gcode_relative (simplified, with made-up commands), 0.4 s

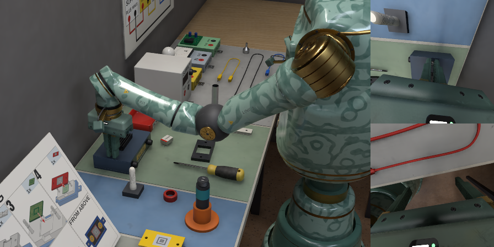R 148 -368 -8, 0 0 -100, 0 -100 0, 110. L 572 166 57, -1 0 -100, 99 -15 -1, 8. Base. Camera 56 1288 900, 23 -82 -52, -96 -27 1

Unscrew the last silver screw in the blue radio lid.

T2 G91 G1 X-0.4 Y-0.4 Z3.0 A-0.2 B0.0 C7.6 S0.0
